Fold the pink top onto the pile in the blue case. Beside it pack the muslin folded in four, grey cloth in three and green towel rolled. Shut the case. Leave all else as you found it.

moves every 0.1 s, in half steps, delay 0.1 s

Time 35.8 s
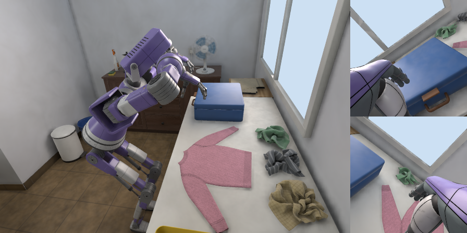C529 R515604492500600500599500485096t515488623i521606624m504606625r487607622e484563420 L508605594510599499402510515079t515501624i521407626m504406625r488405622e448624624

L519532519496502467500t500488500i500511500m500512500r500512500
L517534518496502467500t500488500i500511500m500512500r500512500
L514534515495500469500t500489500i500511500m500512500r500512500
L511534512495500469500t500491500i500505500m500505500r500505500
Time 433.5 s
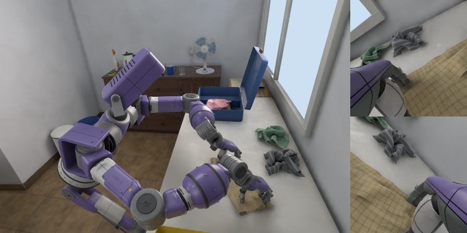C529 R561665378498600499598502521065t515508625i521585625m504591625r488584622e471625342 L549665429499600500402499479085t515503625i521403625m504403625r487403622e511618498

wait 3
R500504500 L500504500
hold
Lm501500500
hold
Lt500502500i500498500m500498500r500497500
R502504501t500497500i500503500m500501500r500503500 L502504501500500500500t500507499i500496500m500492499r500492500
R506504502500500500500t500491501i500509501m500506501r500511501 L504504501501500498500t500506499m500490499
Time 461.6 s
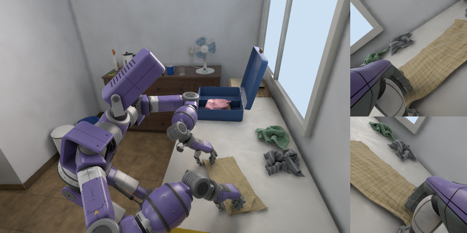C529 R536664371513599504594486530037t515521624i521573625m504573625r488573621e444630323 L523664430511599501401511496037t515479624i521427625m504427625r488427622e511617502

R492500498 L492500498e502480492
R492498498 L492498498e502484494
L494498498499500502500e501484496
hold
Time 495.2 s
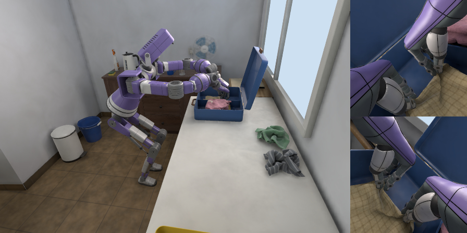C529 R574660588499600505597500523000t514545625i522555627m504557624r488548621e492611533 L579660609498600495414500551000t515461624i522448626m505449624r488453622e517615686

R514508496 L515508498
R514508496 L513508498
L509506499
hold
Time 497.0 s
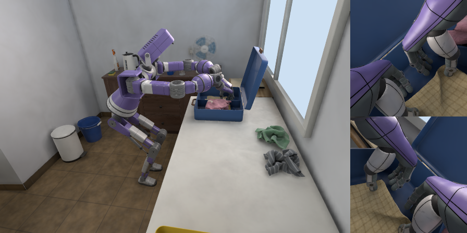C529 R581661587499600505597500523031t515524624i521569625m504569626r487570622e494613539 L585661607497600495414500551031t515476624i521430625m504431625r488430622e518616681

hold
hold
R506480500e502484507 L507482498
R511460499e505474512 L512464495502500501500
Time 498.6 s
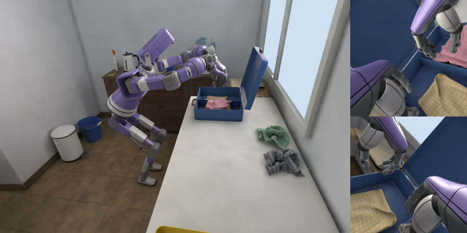C529 R564628582499600499596501528030t515524624i521569625m504569626r487570622e485594526 L571628616499600502423498564030t515476624i521431625m504431625r488430622e514600691

R448480480 L456480520501506503500e485488529
R459488483499498502500 L466488515501506503500e487490523
R478496491 L483496507e495496509
L495498503
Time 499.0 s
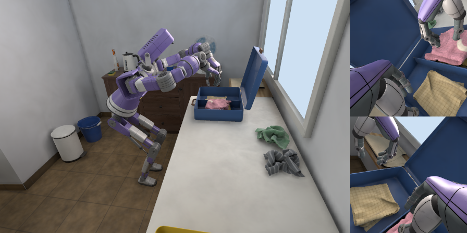C529 R551623578498600499595502530030t515524624i521569625m504569626r487570622e478592518 L561623620498600503426497567030t515476624i521431625m504431625r488430622e511598698

R502500501499500502500
hold
hold
hold
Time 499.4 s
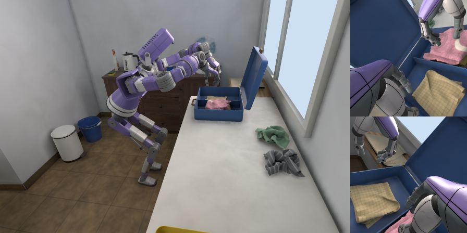C529 R551623578497600499595503530030t515524624i521569625m504569626r487570622e478592518 L561623620497600503426496567030t515476624i521431625m504431625r488430622e511598698

B501498500
B501495500
B501491500
B501487500
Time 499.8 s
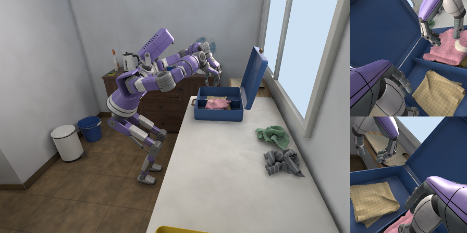C529 R551623576497600499595503530030t515524624i521569625m504569626r487570622e478592516 L561623619497600503426496567030t515476624i521431625m504431625r488430622e510598696

B501483500
B501480500
B502477500
B503474500
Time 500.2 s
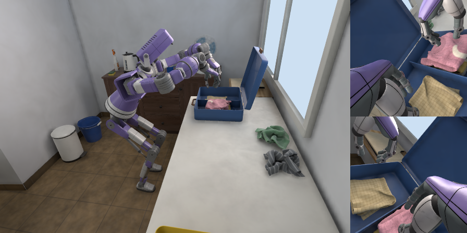C529 R550623568497600499595503530030t515524624i521569625m504569626r487570622e477592508 L560623611497600503426496567030t515476624i521431625m504431625r488430622e509598688

B503471500
B503468500
B503466500
B503464500
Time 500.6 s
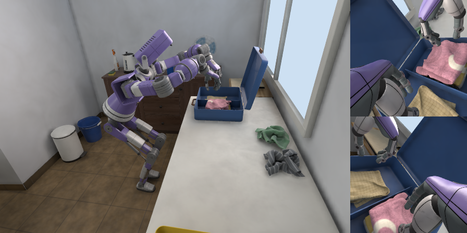C529 R549623555497600499595503530030t515524624i521569625m504569626r487570622e476592495 L558623598497600503426496567030t515476624i521431625m504431625r488430622e508598675

B503462500
L500500500 B503461500
B503460500
B503460500
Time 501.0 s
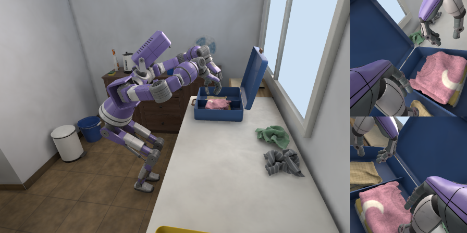C529 R546623539497600499595503530030t515524624i521569625m504569626r487570622e473592479 L556623582497600503426496567030t515476624i521431625m504431625r488430622e505598659

B503460500
B504460500
B504460500
B503462500
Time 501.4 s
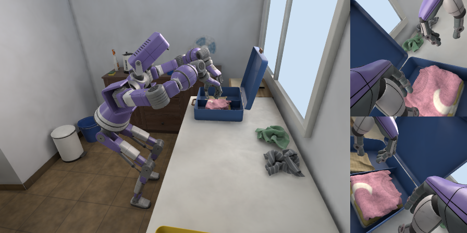C529 R544623522497600499595503530030t515524624i521569625m504569626r487570622e471592463 L554623565497600503426496567030t515476624i521431625m504431625r488430622e503598642

B503463500
B503464500
B503466500
B503468500
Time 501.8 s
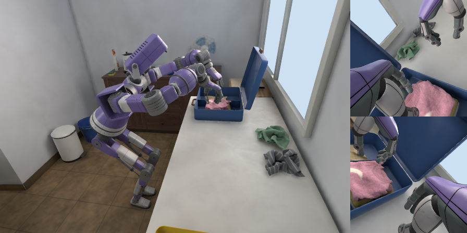C529 R542623507497600499595503530030t515524624i521569625m504569626r487570622e469592448 L552623550497600503426496567030t515476624i521431625m504431625r488430622e501598627

B502471500
B502474500
B502477500
B502480500
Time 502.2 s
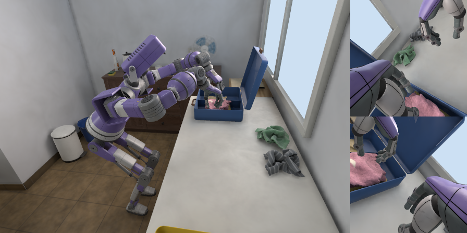C529 R540623496497600499595503530030t515524624i521569625m504569626r487570622e468592436 L550623539497600503426496567030t515476624i521431625m504431625r488430622e500598616

B501483500
B501488500
B501491500
B501495500
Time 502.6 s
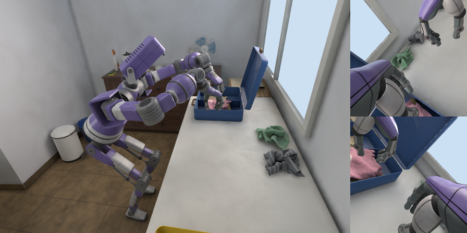C529 R540623490497600499595503530030t515524624i521569625m504569626r487570622e467592431 L549623533497600503426496567030t515476624i521431625m504431625r488430622e499598610

B501498500
B502496500
B505492500
B509487500
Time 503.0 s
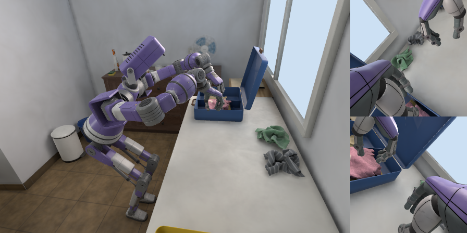C529 R540623489497600499595503530030t515524624i521569625m504569626r487570622e467592430 L550623532497600503426496567030t515476624i521431625m504431625r488430622e499598609

B512481500
B515477500
B517473500
B520470500
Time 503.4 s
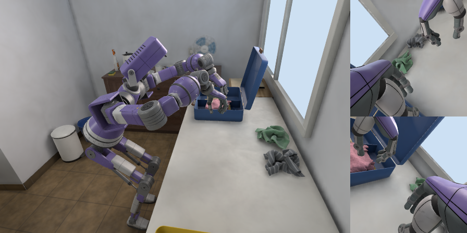C529 R544623478497600499595503530030t515524624i521569625m504569626r487570622e471592419 L554623521497600503426496567030t515476624i521431625m504431625r488430622e503598598

B522466500
B524464500
B524463500
B525461500
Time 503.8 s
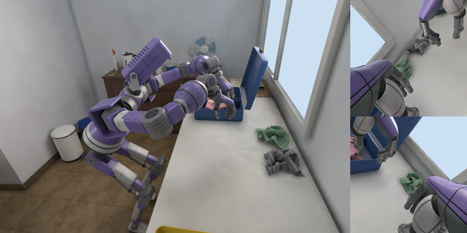C529 R550623462497600499595503530030t515524624i521569625m504569626r487570622e477592402 L560623504497600503426496567030t515476624i521431625m504431625r488430622e510598582

B524461500
B525462500
B524463500
B523465500
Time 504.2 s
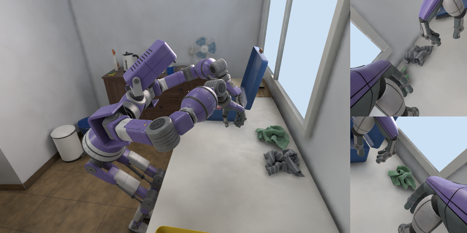C529 R556623445497600499595503530030t515524624i521569625m504569626r487570622e482592388 L566623488497600503426496567030t515476624i521431625m504431625r488430622e514598568

B521467500
B520469500
B517473500
B515477500
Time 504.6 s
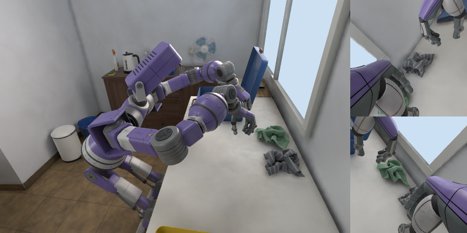C529 R562623429497600499595503530030t515524624i521569625m504569626r487570622e489592370 L572623472497600503426496567030t515476624i521431625m504431625r488430622e521598549

B512482500
B509487500
B506491500
hold
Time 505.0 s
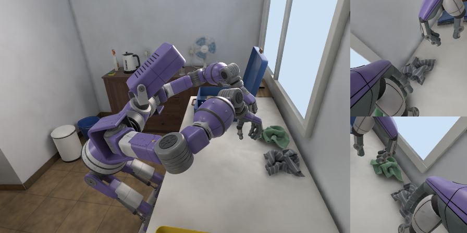C529 R565623422497600499595503530030t515524624i521569625m504569626r487570622e492592364 L575623465497600503426496567030t515476624i521431625m504431625r488430622e524598543

hold
hold
hold
hold
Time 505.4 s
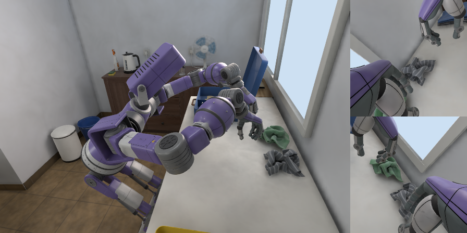C529 R565623422497600499595503530030t515524624i521569625m504569626r487570622e492592363 L575623465497600503426496567030t515476624i521431625m504431625r488430622e524598542

hold
hold
R513508485500498500500t500498500i500502500m500502500r500503500 L514508494500502500500t500503500i500497500m500498500r500498500
R527520467t500496500i500504500m500504500r500504500 L533518489498504499500t500504500i500496500m500496500r500496500
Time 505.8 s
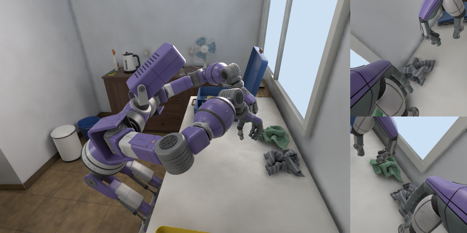C529 R566623421497600499595503531031t515524624i521570625m504570626r487570622e492592362 L575623465498600503426496568031t515476624i521430625m504430625r488430622e525598542

R539530447501496498500 L547530483498504499500
R546532441501494496500 L554534481499504497500
R548532440501494496500 L557534480499506497500
R548534440501494498500 L559534479499506497500
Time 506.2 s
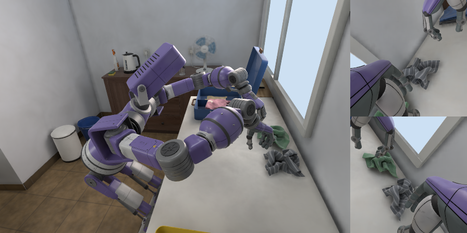C529 R575630409498600500594502534038t515520624i521573625m504573626r487573622e492598361 L586630461498600502429497570037t515479624i521427625m504427625r488426622e528602535

R548534440501494498500 L557534478497506497500
R548534440501494498500 L557534480497506497500
R541528448e508516509 L547528483
R531522461499498497500e508508509 L535520488499504497500e510502468
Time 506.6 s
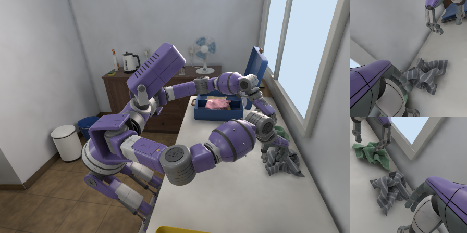C529 R585637397499600500593501538038t515520624i521573625m504573626r487574622e495603362 L598637457499600500432499573038t515479624i521427625m504427625r488426622e532606526

R515512479499498497500 L519510493
hold
R500502500 L500504500
hold
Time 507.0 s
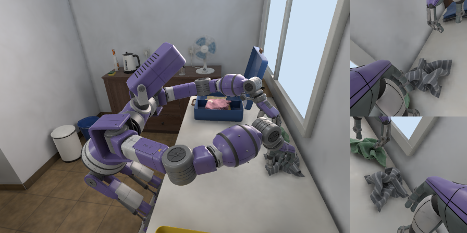C529 R586638395500600500592500539038t515520624i521573625m504573626r487574622e495603363 L600638456500600500433500574038t515479624i521427625m504427625r488426622e532605524

R500498500
hold
hold
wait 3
R492508512499506502500 L492508500504502499500
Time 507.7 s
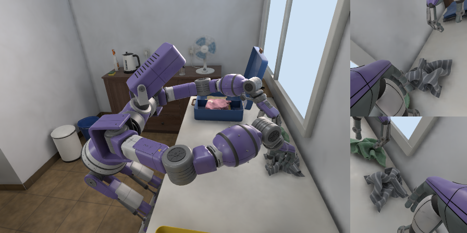C529 R587638395500600500592500538038t515520624i521573625m504573626r487574622e495603363 L600638456500600500433500574038t515479624i521427625m504427625r488426622e532605524

R486516525497510503500 L484518497507504498500
R483528534497514503500 L478528495509506497500
R485534535494518505500 L479534493509508497500
R489542536494520506500 L480540490511508497500
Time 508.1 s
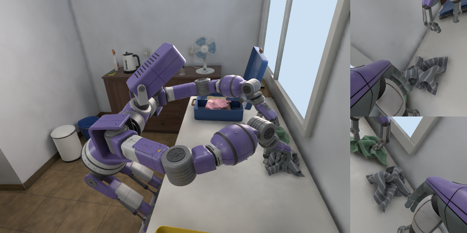C529 R584641399499600498594502533038t515520624i521573625m504573626r487574622e495604362 L598641455502600504434498575038t515479624i521427625m504427625r488426622e532606525

R493540536494520505500 L485542487511508497500
R496546532496520505500 L488544486511508497500
R502546528496518505500e516502522 L492546485511508497500
R507550525496512505500 L498548480508506496500
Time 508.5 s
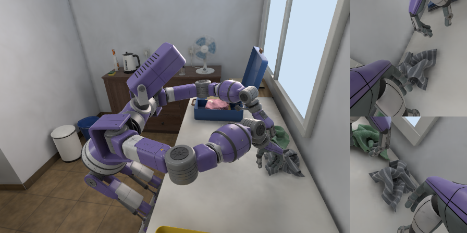C529 R582651407494600495598507517038t515520624i521573625m504573626r487574622e498605366 L594651453505599513439492579038t515479624i521427625m504427625r488426622e532610523

R512548521 L502550480
R512546514 L503546482
R512534508 L505532485500500500500
R508518502 L502518492
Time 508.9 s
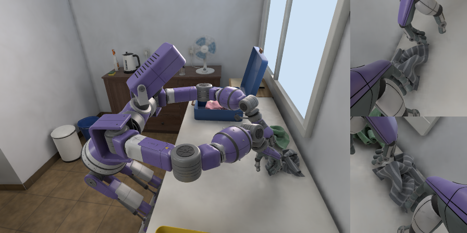C529 R585660410492599494599509513038t515520624i521573625m504573626r487574622e501609370 L595661449506599515441491580038t515479624i521427625m504427625r488426622e533614520

Le501496498
hold
hold
hold
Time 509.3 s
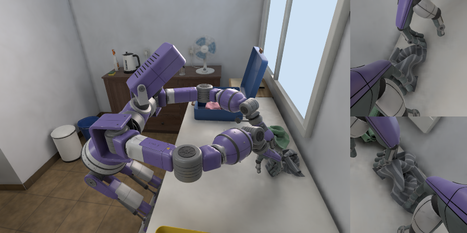C529 R585662411492599494599509513038t515520624i521573625m504573626r487574622e501609371 L595662449506599515441491580038t515479624i521427625m504427625r488426622e533614520

R502508501500502500500 L501508496
R504514499 L500514492
R504512499
hold
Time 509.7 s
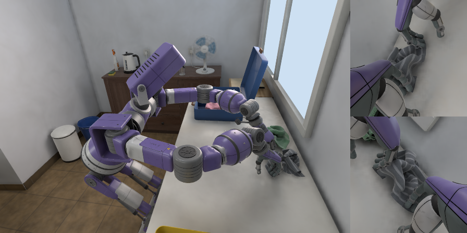C529 R586664411492599494599509512038t515520624i521573625m504573626r487574622e501610371 L595664448506599515441491580038t515479624i521427625m504427625r488426622e533615519

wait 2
R500502500 L502502501
R500504500 L502504501
L500504500
R500504500 L500504500
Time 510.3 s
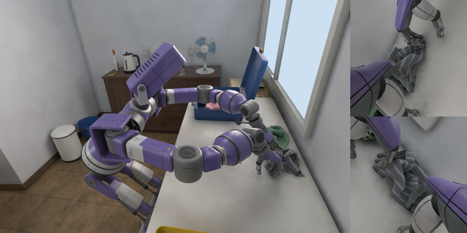C529 R586664411492599494599509512038t515520624i521573625m504573626r487574622e501610371 L595664448506599515441491580037t515479624i521427625m504427625r488426622e533615519

hold
Li500499501
hold
Ri501501501
R498504499 L499504502i500498500
R492504493 L496504505
R485504487 L491504508
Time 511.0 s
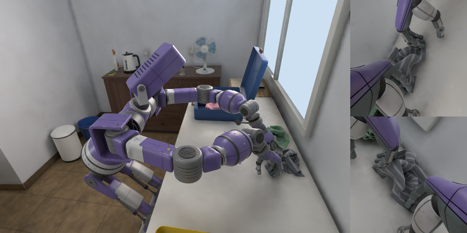C529 R585664410493600494599508512038t515520624i521574626m504573626r487574622e501610370 L595664448506599515441492580038t515480624i521426625m504427625r488426622e533615519

R479504479 L486504510
R474502475 L483504514
R472502475 L481504515
R470502476i500500499 L477504514
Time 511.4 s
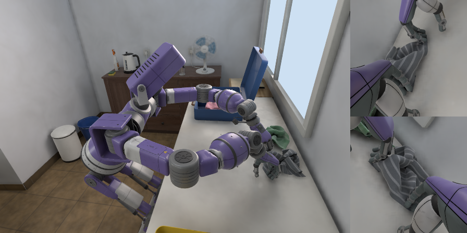C529 R581664407492600494599508512039t515520624i522574626m504573626r487574622e498610366 L592664450507599515441492580038t515480624i521426625m504427625r488426622e532615522

R469502478i499499499 L475504513
R468500482 L475506513i501501500
R467500485 L472504514
R466500489500500500500 L469504513
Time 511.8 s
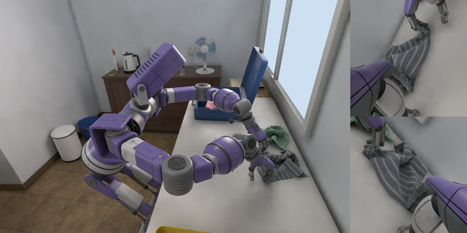C529 R574664402492600494599508512038t515520624i521573625m504573626r487574622e492610359 L586664453507599515441492580038t515480624i521426625m504427625r488426622e531615529

R465500491 L467506513i500501500
R465500491 L467506513
R464500493 L467504513
R464502495 L467504513
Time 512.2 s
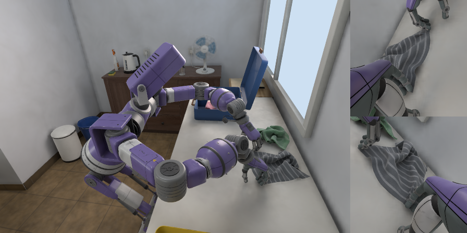C529 R566664400493600494599508512038t515520624i521573625m504573626r487574622e486610353 L580664455507599515441492580038t515480624i521427625m504427625r488426622e529616534

R465502498 L465506510
R463502497 L465506512
R463504499 L463504511
R464504501 L465504512
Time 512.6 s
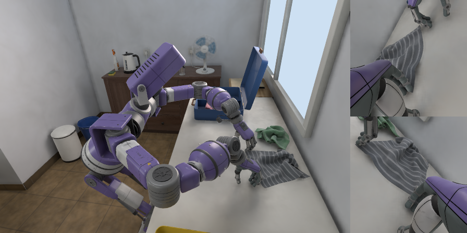C529 R559665400493600494599508512038t515520624i521573625m504573626r487574622e481611349 L573664457507599515441492580038t515480624i521427625m504427625r488426622e527616539

R464504501 L463506510
R463504503 L465506510
R470504503 L470504509
R478502504i501500501 L477506507
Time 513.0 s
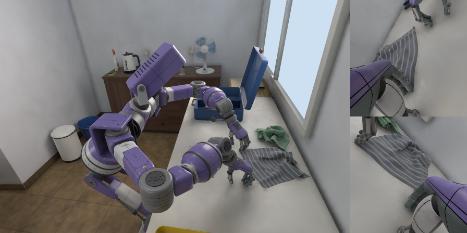C529 R552665400493600494599508512038t515520624i521573625m504573626r487574622e477611347 L566664459507599515441492580038t515480624i521427625m504427625r488426622e525616543

R489502503 L486506504
hold
R500504500 Li500499501
Ri500499500
R500502500t500502500i500497500m500498500r500498500 L499502502t500498500i500501500m500502500r500502500
R500486500t500505499i500495499m500498499 L499488502t500495499i500503499r500507500
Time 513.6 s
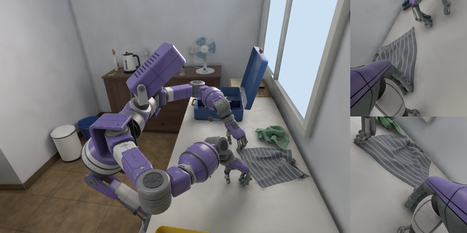C529 R550664401493600494599508512039t515520624i521574626m504573626r487574622e477611346 L564664459507599515441492580038t515480624i521427626m504427625r488426622e525616543

R500470500t500510498i500492498m500497499 L499472502t500499500i500502500r500502500
R502470501t499500500i499500500m500499500 L500472500499492502500t500496500i500503500m500501500r500504500
R502484501500498500500t500497501i500503501 L501482498497482501500t500501501i500499500r500498500
R504494499 L501494498496478501500i500499500
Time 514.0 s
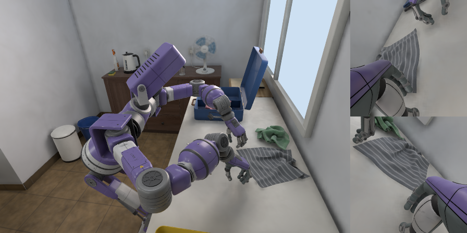C529 R550660401492600494599508512030t515525624i521569625m504571625r487572622e477609346 L564660459505599515438491578031t515476624i521430625m504429625r488431622e525614543

R506496500503498499500i500501500 L501496498496478499500
R508496500 L501498498496476499500
R511498499503498499500 L501496496496476501500
R513498500 L502498494496476501500
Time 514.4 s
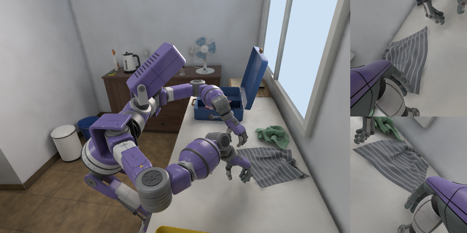C529 R552659401493600495599508514034t515523624i521571626m504571625r487572622e477609346 L564659459503599512425494566033t515477625i521429625m504429625r488429622e526615542

R515498500503498499500 L504498495496476501500
R517498499 L504498495496478499500e505494489
R517498499501498498500 L502498494496478499500
R520498498501498498500 L500498492497476501500
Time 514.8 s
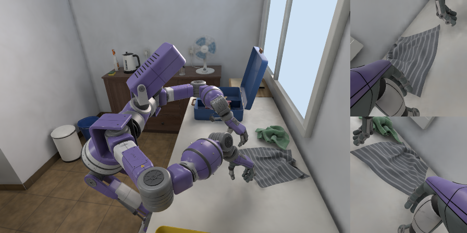C529 R554659401494600496599507515034t515523624i521571626m504571625r487572622e478610347 L565658458501600510416496555033t515477625i521429625m504429625r488429622e526614540

R521498498503498499500 L502500492497476501500
R523500499503498499500 L505500491496476501500
R525500500 L503500490496478501500
R528500498501498498500 L503498490496478499500
